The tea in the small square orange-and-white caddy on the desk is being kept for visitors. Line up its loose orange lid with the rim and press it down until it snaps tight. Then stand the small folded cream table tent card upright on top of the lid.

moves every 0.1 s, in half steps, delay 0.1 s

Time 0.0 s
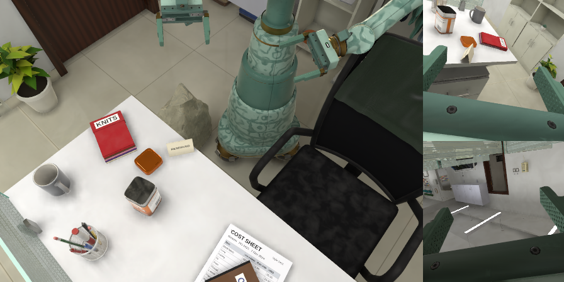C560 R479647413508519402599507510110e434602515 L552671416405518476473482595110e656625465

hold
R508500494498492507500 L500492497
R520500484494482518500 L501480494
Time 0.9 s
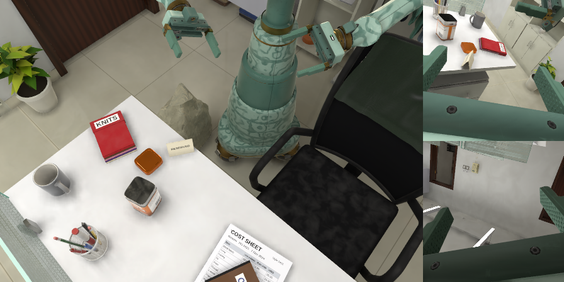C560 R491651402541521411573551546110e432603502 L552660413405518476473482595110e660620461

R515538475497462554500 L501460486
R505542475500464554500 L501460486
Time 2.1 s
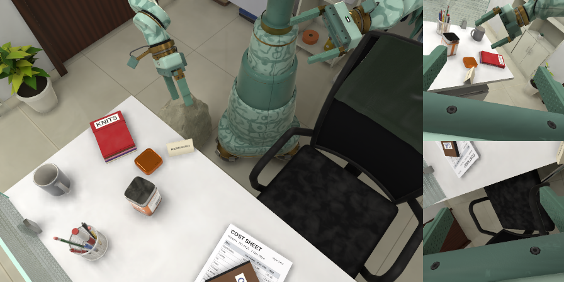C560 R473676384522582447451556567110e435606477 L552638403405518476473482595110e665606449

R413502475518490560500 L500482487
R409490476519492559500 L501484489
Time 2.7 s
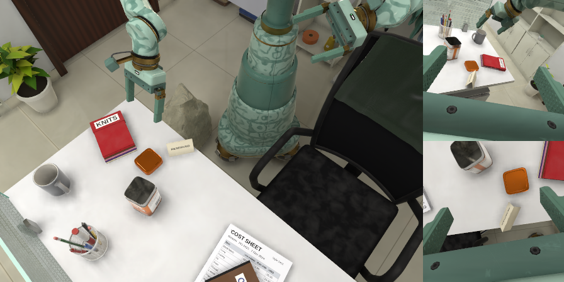C560 R448672377476590465428508569110e439604464 L552634399405518476473483595110e665602446

R473488499507500518500 L501496494
R488496502
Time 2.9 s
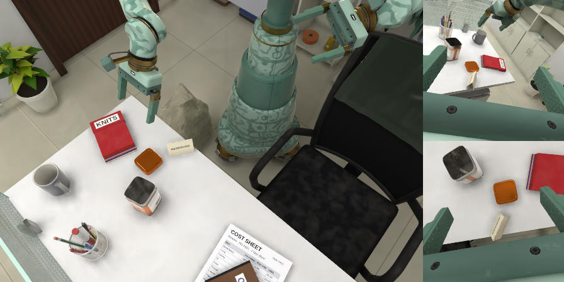C560 R444671377469589467427500569110e440604463 L552633398405518476473482595110e665602446

R498498501
hold
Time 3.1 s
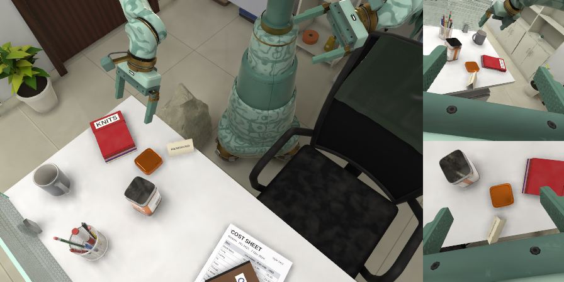C560 R444670377469589467428500569110e440604462 L552633398405518476473482595110e665602446

hold
hold
R501504502
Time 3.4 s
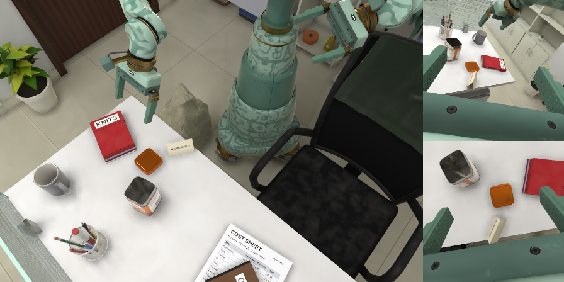C560 R444670377469589467428500569110e440604462 L552633398405518476473482595110e665602446

R501508502e504514502 Le503498495
R501512502e504520502 L501498502e504498492
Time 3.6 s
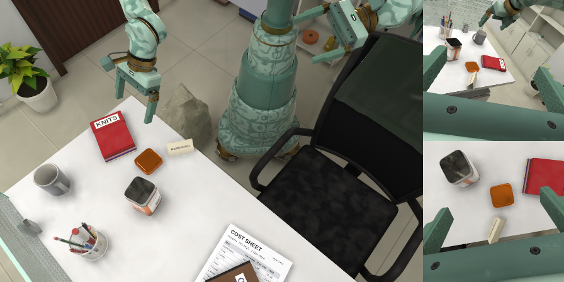C560 R444671377469589467428500569110e440605463 L552633399405518476473482595110e665602446

R500514500e501524502 Le505502493
R500516500e501524502 Le505504493
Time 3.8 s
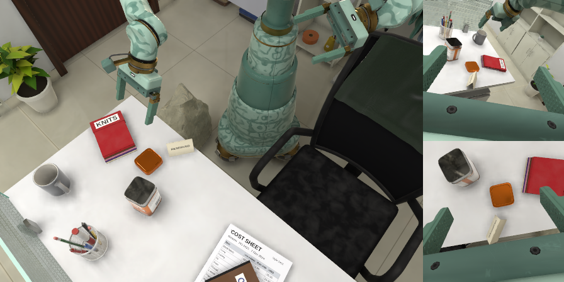C560 R444673377469589467428500569110e441608463 L553633399405518476473482595110e666602445

R500522500e501528502 Le505506493
R500524500e501530502 Le507506492
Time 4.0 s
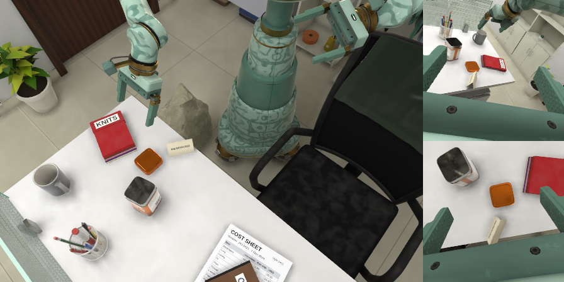C560 R444675377469589467428500569110e441610463 L553633399405518476473483595110e666603444

R500528500e501534502 Le507508492
R501530502e501536502 L500498500e507508489
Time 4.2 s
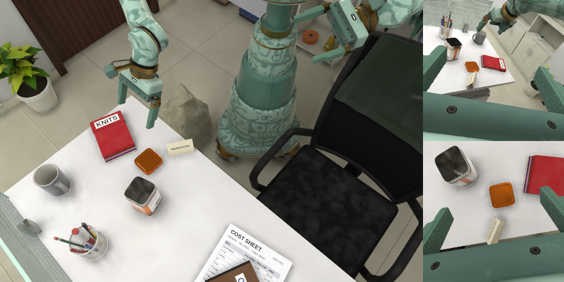C560 R444678377469589467428500569110e441614463 L552633399405518476473482595110e667603443

R501532502e501540502 Le507508489
R500536500e501542502 Le508508488
